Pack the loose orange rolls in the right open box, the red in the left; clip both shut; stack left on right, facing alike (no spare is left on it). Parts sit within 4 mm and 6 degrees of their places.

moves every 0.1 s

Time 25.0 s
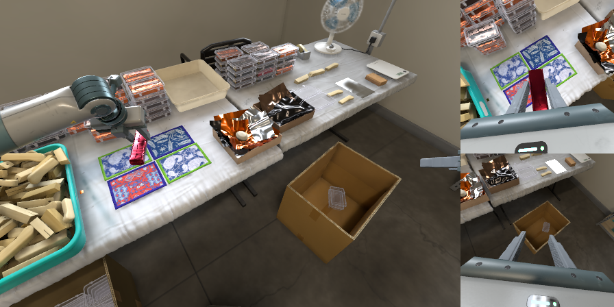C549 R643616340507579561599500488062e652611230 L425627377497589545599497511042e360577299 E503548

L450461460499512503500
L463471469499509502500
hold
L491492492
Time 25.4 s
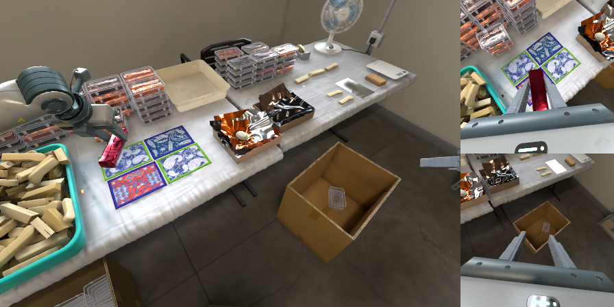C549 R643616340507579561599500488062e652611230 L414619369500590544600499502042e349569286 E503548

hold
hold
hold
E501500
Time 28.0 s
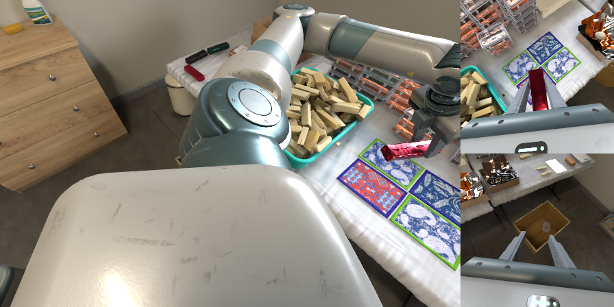C555 R630615103561579500501500400062e522609081 L630616334543590506514500401042e540566389 E586554

B484512498
B477517497
B472522497
B467526497
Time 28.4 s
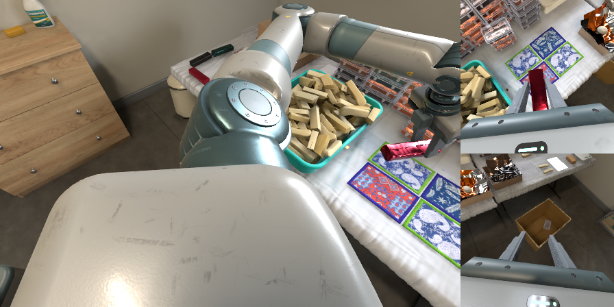C555 R630614103561579501501500400062e524609080 L630616334544590506514500401042e541566388 E586554

B462529496
B457532495
B453535495
B450538495
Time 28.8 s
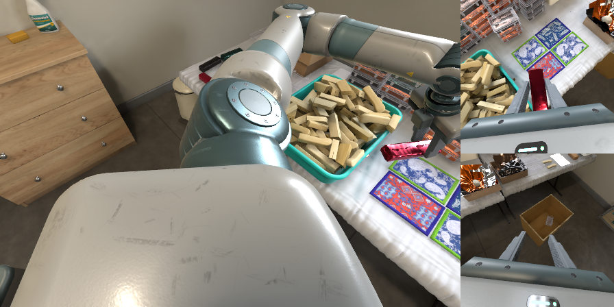C555 R630614103561579500501500400062e525609079 L630616334543590506514500401042e542566387 E586554

B447541494
B445543494
B443544494
B442544494
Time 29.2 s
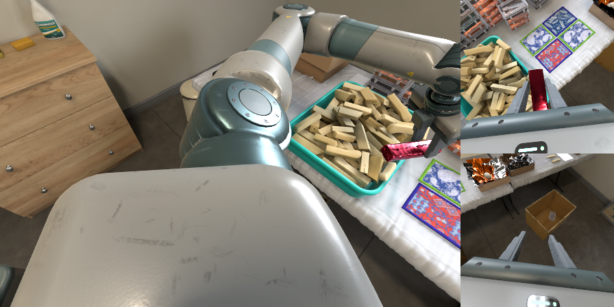C555 R631614103561579500501500400062e526609079 L630616334543590506514499401042e542566386 E586554

B441545493
B442545493
B442544494
B444543494
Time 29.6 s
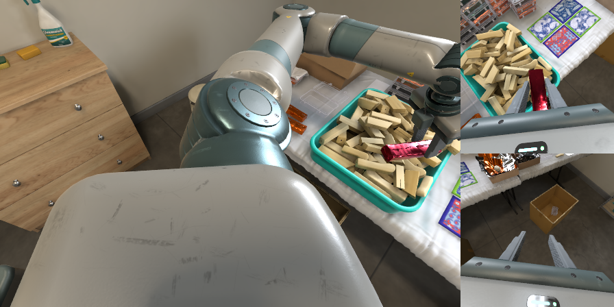C555 R631614103562579500501500400062e526609079 L630616334544590506514499401042e543566386 E586554

B446541494
B449539494
B451537495
B455534496
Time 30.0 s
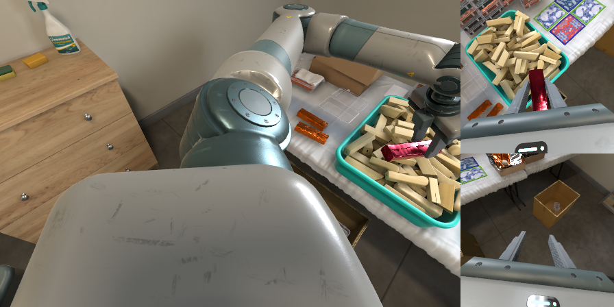C555 R631614103562579500501500400062e526609079 L631616334544590506514499401042e543566387 E586554

B459531496
B464527496
B469524496
B475519497
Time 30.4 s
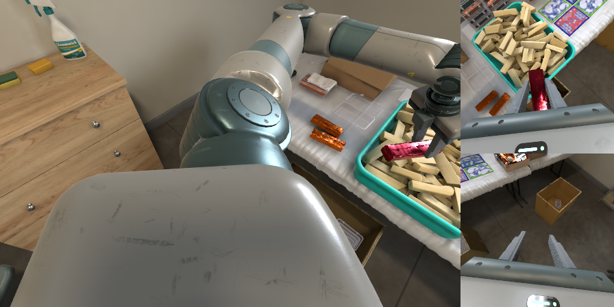C555 R631614103562579500501500400062e525609079 L631616334544590506514499401042e542566387 E586554

B481515498
B487510499
B492506499
B497503499
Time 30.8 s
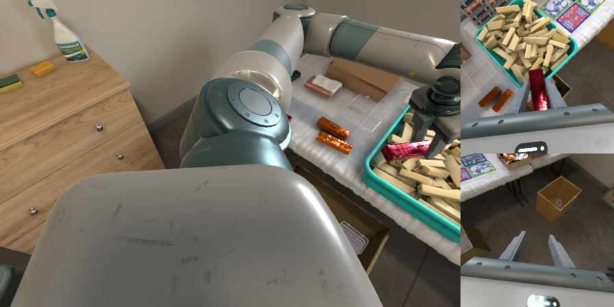C555 R631614103562579500501500400062e524609080 L631616334544590506514499401042e541566388 E586554

B497505499
B494512499
B489520498
B486527497
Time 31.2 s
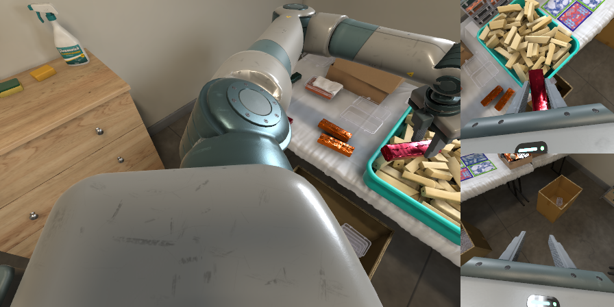C555 R630615103561579501501500400062e523609081 L630616335543590506514500401042e539566388 E586554

B482533496
B479540496
B476545495
B474549494
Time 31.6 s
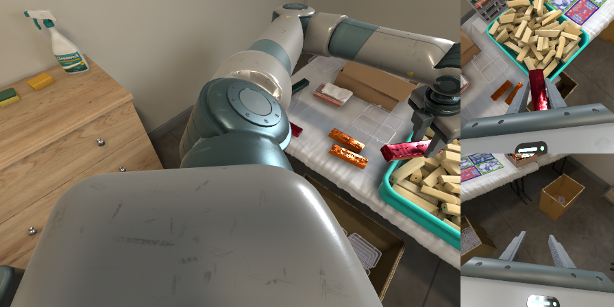C555 R631614103561579500501500400062e524609079 L630616334543590506514500401042e541566387 E586554

B472553493
B470558493
B469561493
B467563493
